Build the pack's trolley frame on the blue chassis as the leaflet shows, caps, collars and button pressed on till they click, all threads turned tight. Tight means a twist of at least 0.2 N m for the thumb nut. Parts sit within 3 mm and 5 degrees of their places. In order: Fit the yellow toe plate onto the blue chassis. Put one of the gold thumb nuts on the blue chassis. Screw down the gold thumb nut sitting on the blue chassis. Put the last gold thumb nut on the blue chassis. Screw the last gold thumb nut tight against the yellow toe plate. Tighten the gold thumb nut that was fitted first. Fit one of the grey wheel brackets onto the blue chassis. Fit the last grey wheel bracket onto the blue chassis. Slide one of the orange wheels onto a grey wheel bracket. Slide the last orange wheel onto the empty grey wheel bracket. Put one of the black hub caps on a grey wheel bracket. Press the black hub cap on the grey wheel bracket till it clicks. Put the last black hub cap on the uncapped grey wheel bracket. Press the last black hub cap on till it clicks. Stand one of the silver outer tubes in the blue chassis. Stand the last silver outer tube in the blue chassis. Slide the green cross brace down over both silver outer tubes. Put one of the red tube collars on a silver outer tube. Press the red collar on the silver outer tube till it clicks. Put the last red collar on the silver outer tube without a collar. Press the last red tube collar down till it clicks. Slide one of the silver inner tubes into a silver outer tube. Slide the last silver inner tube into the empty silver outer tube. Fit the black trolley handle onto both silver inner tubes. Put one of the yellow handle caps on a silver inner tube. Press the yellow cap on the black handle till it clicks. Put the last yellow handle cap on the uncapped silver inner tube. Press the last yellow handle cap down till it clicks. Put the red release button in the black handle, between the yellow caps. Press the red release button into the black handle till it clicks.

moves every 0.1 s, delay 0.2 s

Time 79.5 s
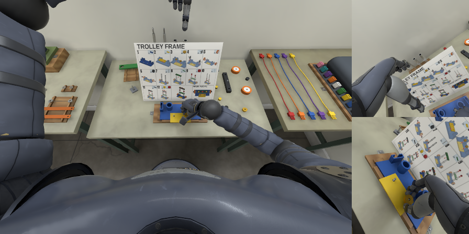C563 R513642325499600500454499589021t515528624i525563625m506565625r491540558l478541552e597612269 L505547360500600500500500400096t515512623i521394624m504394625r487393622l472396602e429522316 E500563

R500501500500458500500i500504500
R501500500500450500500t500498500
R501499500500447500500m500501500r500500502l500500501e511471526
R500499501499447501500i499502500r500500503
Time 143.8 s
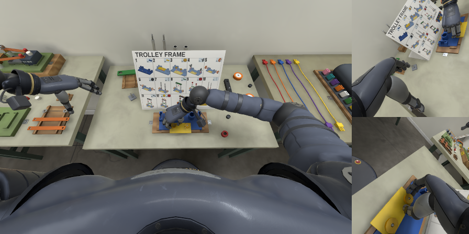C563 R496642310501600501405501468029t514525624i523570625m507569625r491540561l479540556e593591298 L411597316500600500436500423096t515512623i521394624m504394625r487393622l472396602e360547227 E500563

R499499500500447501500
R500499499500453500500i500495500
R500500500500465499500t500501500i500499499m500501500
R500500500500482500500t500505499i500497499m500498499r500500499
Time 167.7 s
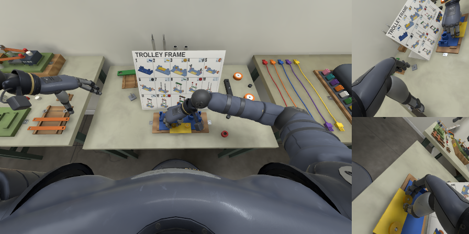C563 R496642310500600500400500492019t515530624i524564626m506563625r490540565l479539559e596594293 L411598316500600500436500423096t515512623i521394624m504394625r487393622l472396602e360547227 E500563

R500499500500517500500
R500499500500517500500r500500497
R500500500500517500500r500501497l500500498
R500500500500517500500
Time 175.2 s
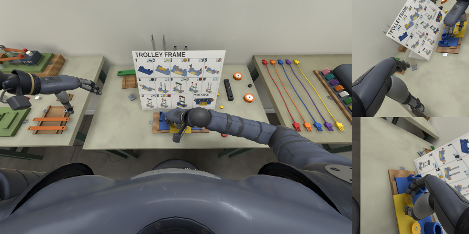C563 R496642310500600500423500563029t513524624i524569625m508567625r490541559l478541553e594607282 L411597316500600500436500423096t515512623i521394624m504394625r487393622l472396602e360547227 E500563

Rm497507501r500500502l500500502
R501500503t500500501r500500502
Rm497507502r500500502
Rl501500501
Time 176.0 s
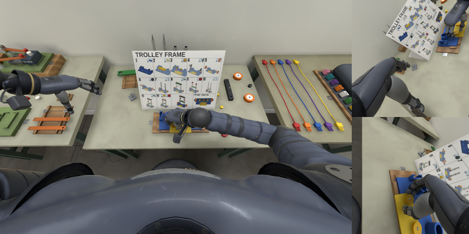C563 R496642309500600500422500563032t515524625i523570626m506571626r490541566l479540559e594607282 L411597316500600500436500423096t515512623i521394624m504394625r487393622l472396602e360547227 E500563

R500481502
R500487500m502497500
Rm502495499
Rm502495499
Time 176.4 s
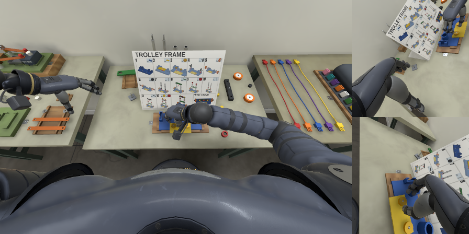C563 R496634310500600500423500563034t514524625i523570626m504575626r490541566l478539559e593604285 L411597316500600500436500423096t515512623i521394624m504394625r487393622l472396602e360547226 E500563

hold
hold
Rt501498500i500504500m500497499
Rt500488502i498514502m499485490
Rt500475501i496527501m499478474
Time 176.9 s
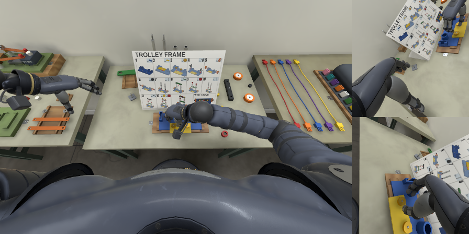C563 R496633310500600500423500563032t514524625i523570626m506570625r490541566l478539560e593604286 L411597316500600500436500423096t515512623i521394624m504394625r487393622l472396602e360547227 E500563

Rt500469498i495530498m500477457
Rt501476497i494521496m501488462
Ri495510497m501498479
Rm500500492
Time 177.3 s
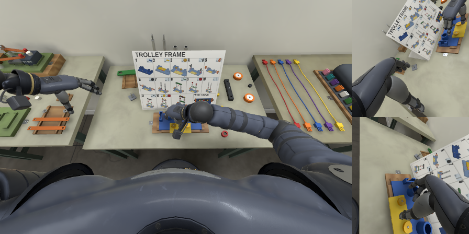C563 R496633310500600500423500563055t515502626i520596627m505547599r490541566l478539560e593604286 L411597316500600500436500423096t515512623i521394624m504394625r487393622l472396602e360547227 E500563

Rm500500496
R500500500500499500500t500505501i500498501
R499500500499494500500t500515501i500490501
R498501501499486500500t500515501i500488501
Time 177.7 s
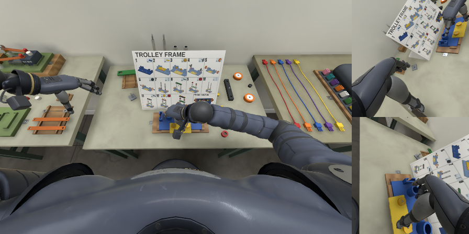C563 R496633310500600500423500563070t516489623i515604624m506544576r490541566l478539560e593604286 L411597316500600500436500423096t515512623i521394624m504394625r487393622l472396602e360547227 E500563

R499502502499482500500t499512500i499488500
R499502502499482500500t499512500i499489500
R500501500500482500500t499513500i500489500
R500501499500481500500t500513500i500489500
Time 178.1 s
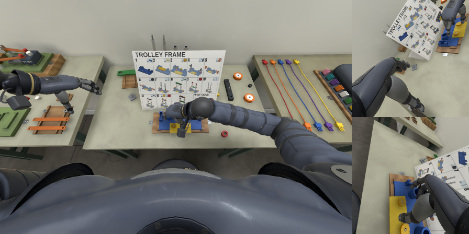C563 R496634310500600499413501549049t516504625i515591626m506544574r490541566l478539560e595601288 L411597316500600500436500423096t515512623i521394624m504394625r487393622l472396602e360547227 E500563

R501501499500481501500t500511500i500489500
R501501500501482501500t500499500i500498500
R501501499501482501500t501509498i502488498m500500499r500500499l501500499
R501502499500483500500t500502500i500495500m500500501r500500501l501500500
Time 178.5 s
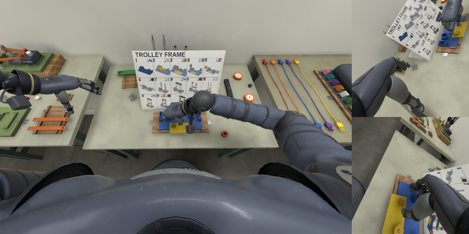C563 R496635310501600499403501523028t515518625i515578626m506544574r490541566l478539560e597596291 L411597316500600500436500423096t515512623i521394624m504394625r487393622l472396602e361547227 E500563

R500501500500488500500t500503500m500500501
Rt500506499i500494499m501500500r500499500
Rt500500501i500499500m500501500r500499500
Rt500500501m499500500
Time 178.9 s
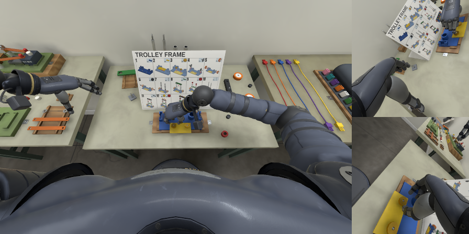C563 R496635310500600500400500499020t515522624i515571625m506543574r490541566l479539559e597593294 L411597316500600500436500423096t515512623i521394624m504394625r487393622l472396602e360547227 E500563

Rt500497501m499500500
R500506499r500501500
R500514499
R500517500
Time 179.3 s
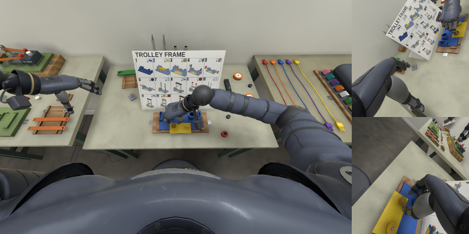C563 R496635310500600500400500499019t515523625i515570625m506544574r490540566l479539559e597593294 L411597316500600500436500423096t515512623i521394624m504394625r487393622l472396602e360547227 E500563

R500516500
R500511500
hold
hold
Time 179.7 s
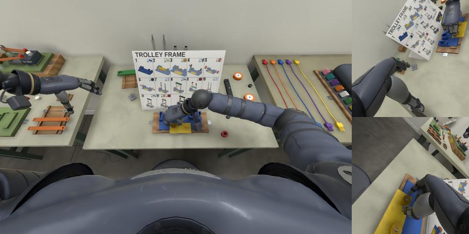C563 R496642310500600500400500499019t515523625i515570625m506544574r490540566l479539559e596595292 L411597316500600500436500423096t515512623i521394624m504394625r487393622l472396602e360547227 E500563

Rt500504500i500498500
Rt500507500i500495500
hold
Rt500506500i500495500
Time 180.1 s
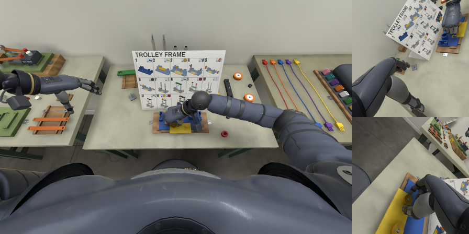C563 R496643310500600500400500499017t515524625i516569625m506544574r490540566l479539559e596596292 L411597316500600500436500423096t515512623i521394624m504394625r487393622l472396602e360547227 E500563

Rt500501500i500495500
Rt500505499i500495499
Rt501512496i501490496m501500498r500500497l500500498
Rt501518494i502484494m501500497l500500497
Rt501518494m500500497
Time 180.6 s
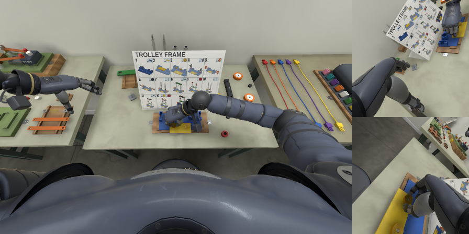C563 R496643310500600500400500499011t515528625i515565626m506544574r490540566l479539559e596596292 L411597316500600500436500423096t515512623i521394624m504394625r487393622l472396602e361547227 E500563

Ri502484495m500500497r500500497l501500497
Ri503484495m500500497
Rm500500497r500500497l501501498
Rm500500497r500500497l500500498
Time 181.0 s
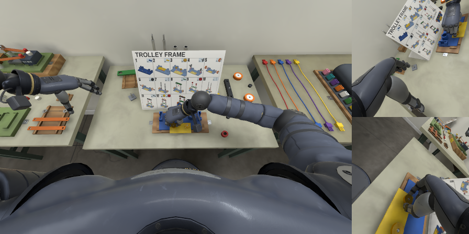C563 R496643310500600500400500499009t515530624i515564625m506544570r490540562l479539556e596596292 L411597316500600500436500423096t515512623i521394624m504394625r487393622l472396602e360547227 E500563

hold
Rm500500497r499501497l500500498
hold
Rm500500497
Rm500501498r500501498l500501499
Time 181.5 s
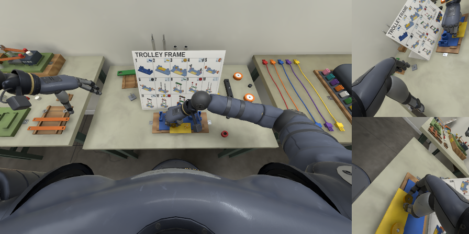C563 R496643310500600500400500499009t515530624i516564625m507544566r490540559l479539553e596596292 L411597316500600500436500423096t515512623i521394624m504394625r487393622l472396602e360547227 E500563

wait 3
Rm500500499r500502499l500501499
hold
hold
Rt501512496i502488496m500500501r500499501l500499501
Rt500498500i500502500m500500503r500498502l500499502
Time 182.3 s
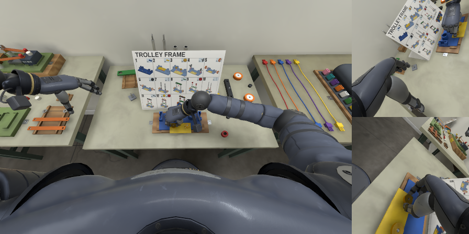C563 R496643310500600500400500499010t515530624i516564625m507545563r490543556l478541551e596596292 L411597316500600500436500423096t515512623i521394624m504394625r487393622l472396602e360547227 E500563

Rt499495500i501505500r500499503l501499503
Rt494497500i505504500m500500503r500499503
Rt488501500i511500500m500500502l501500502
Rt486506500i514494500m500500502r500500502
Rt489508500i511492500m500500502l500500501
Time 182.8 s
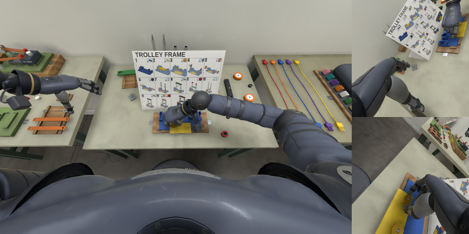C563 R496643310500600500400500499016t512526624i519569625m507545566r490541559l479540553e596596292 L411597316500600500436500423096t515512623i521394624m504394625r487393622l472396602e360547227 E500563

Rt498510500i503490499r500500501l500500501
Rt508514499i495487497
Rt513517497i491483494m500500501l500500501
Rt515511498i492487495r500500501
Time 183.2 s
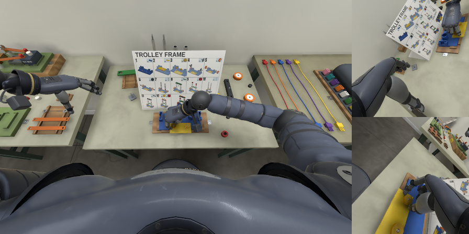C563 R496643310500600500400500499003t501535625i531559625m507545568r490541560l478540555e596596292 L411597316500600500436500423096t515512623i521394624m504394625r487393622l472396602e360547227 E500563

hold
Rt514511498m500500501
Rt515512497i494487495
Rt515513496i493487494
Rt516514496
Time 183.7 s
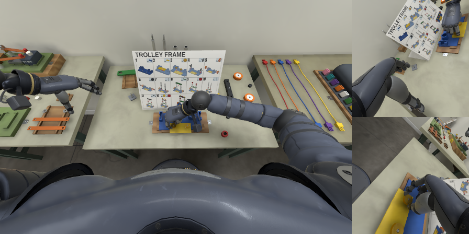C563 R496643310500600500400500499002t503535625i528559625m507545569r490541561l478540556e596596292 L411597316500600500436500423096t515512623i521394624m504394625r487393622l472396602e360547227 E500563

R500500500t516515495i494486494
Ri495485494l501500501
Rt516516495
Rt509498501i497503500
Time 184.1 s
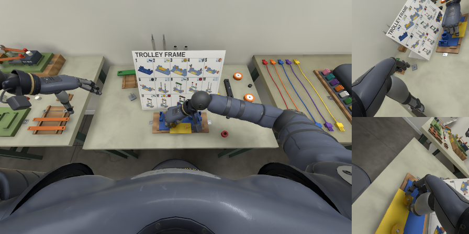C563 R496643310500600500400500498005t504533624i523561625m507545570r490541561l478540556e596596292 L411597316500600500436500423096t515512623i521394624m504394625r487393622l472396602e361547227 E500563

Rt508495501i498506500
Rt508494501i500507500
Rt501497500i503504500
Rt494501500i508500500
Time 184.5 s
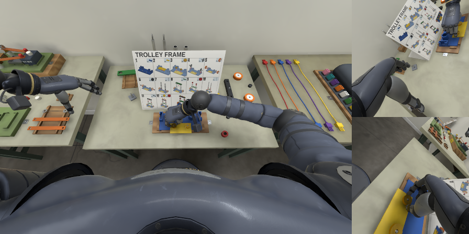C563 R496643310500600500400500498011t508529624i519565625m507545570r490541562l479540556e596596292 L411597316500600500436500423096t515512623i521394624m504394625r487393622l472396602e361547227 E500563

Rt489505500i510495500
Rt489507500i510493500r500500501
Rt495508499i504492499
Rt505512499i497489498
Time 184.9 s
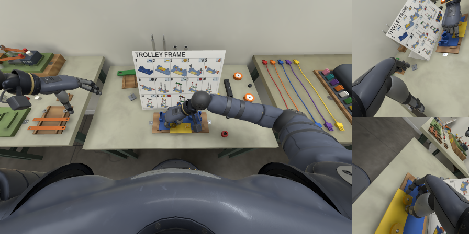C563 R496643310500600500400500499013t505527625i526567625m507545570r490541562l479540556e596596292 L411597316500600500436500423096t515512623i521394624m504394625r487393622l472396602e361547227 E500563

Rt512516497i492484495
Rt514516497i492484494
Rt515511499i493488496
Rt515511498
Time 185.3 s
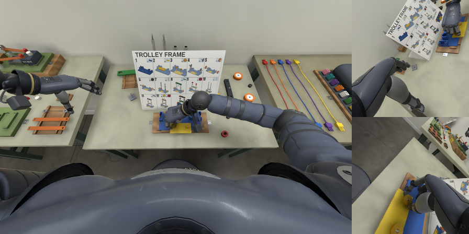C563 R496643310500600500400500499001t502535624i529558625m507545570r490541562l479540557e596596292 L411597316500600500436500423096t515512623i521394624m504394625r487393622l472396602e360547227 E500563

Ri494488495
hold
Rt515513497i495487494
Rt515513496i494487494
hold
